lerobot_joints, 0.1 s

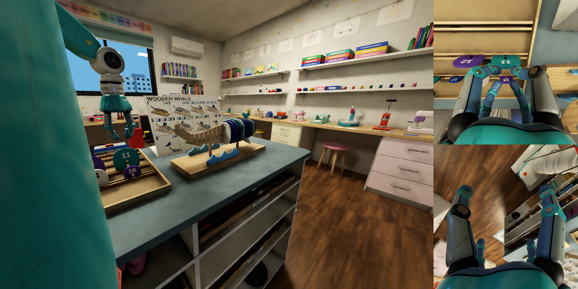R joints 123 68 -89 110 -54 90 156, 371 -196 1179, 0 0 -100, 0 100 0, 126, tips 0 -73 123, 72 0 123, 0 72 123, -72 0 123. L joints 45 136 -83 114 -61 54 26, 177 630 976, 0 0 -100, 71 71 0, 26, tips 0 19 123, 19 0 123, 0 -20 123, -20 0 123. Torso joints 450. Base. Head 52 17. Camera 134 73 1088, 59 75 -30, 78 -62 0
{"right_j1.pos": 122.8, "right_j2.pos": 67.5, "right_j3.pos": -88.8, "right_j4.pos": 110.5, "right_j5.pos": -54.0, "right_j6.pos": 90.5, "right_j7.pos": 155.9, "right_grip.pos": 100, "right_thumb_x.pos": 0.0, "right_thumb_y.pos": -72.6, "right_thumb_z.pos": 123.2, "right_index_x.pos": 72.4, "right_index_y.pos": 0.0, "right_index_z.pos": 123.3, "right_middle_x.pos": 0.0, "right_middle_y.pos": 72.4, "right_middle_z.pos": 123.3, "right_ring_x.pos": -72.4, "right_ring_y.pos": 0.0, "right_ring_z.pos": 123.3, "left_j1.pos": 45.1, "left_j2.pos": 136.3, "left_j3.pos": -83.0, "left_j4.pos": 114.2, "left_j5.pos": -61.5, "left_j6.pos": 54.0, "left_j7.pos": 26.2, "left_grip.pos": 20, "left_thumb_x.pos": 0.0, "left_thumb_y.pos": 19.4, "left_thumb_z.pos": 122.9, "left_index_x.pos": 19.2, "left_index_y.pos": 0.0, "left_index_z.pos": 122.8, "left_middle_x.pos": 0.0, "left_middle_y.pos": -19.5, "left_middle_z.pos": 123.1, "left_ring_x.pos": -19.5, "left_ring_y.pos": 0.0, "left_ring_z.pos": 123.2, "t1.pos": 450.0, "forward.pos": 0.0, "left.pos": 0.0, "turn_left.pos": 0.0, "pan.pos": 51.6, "tilt.pos": 17.3}

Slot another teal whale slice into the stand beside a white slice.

{"right_j1.pos": 122.8, "right_j2.pos": 67.5, "right_j3.pos": -88.8, "right_j4.pos": 110.4, "right_j5.pos": -54.0, "right_j6.pos": 90.5, "right_j7.pos": 155.9, "right_grip.pos": 100, "right_thumb_x.pos": 0.0, "right_thumb_y.pos": -72.5, "right_thumb_z.pos": 123.2, "right_index_x.pos": 72.3, "right_index_y.pos": 0.0, "right_index_z.pos": 123.3, "right_middle_x.pos": 0.0, "right_middle_y.pos": 72.3, "right_middle_z.pos": 123.3, "right_ring_x.pos": -72.3, "right_ring_y.pos": 0.0, "right_ring_z.pos": 123.3, "left_j1.pos": 44.4, "left_j2.pos": 135.3, "left_j3.pos": -84.0, "left_j4.pos": 114.7, "left_j5.pos": -62.4, "left_j6.pos": 52.0, "left_j7.pos": 26.9, "left_grip.pos": 20, "left_thumb_x.pos": 0.0, "left_thumb_y.pos": 19.7, "left_thumb_z.pos": 122.8, "left_index_x.pos": 19.6, "left_index_y.pos": 0.0, "left_index_z.pos": 122.8, "left_middle_x.pos": 0.0, "left_middle_y.pos": -19.2, "left_middle_z.pos": 123.0, "left_ring_x.pos": -20.1, "left_ring_y.pos": 0.0, "left_ring_z.pos": 123.1, "t1.pos": 450.0, "forward.pos": 0.2, "left.pos": 0.0, "turn_left.pos": 0.0, "pan.pos": 51.6, "tilt.pos": 17.3}
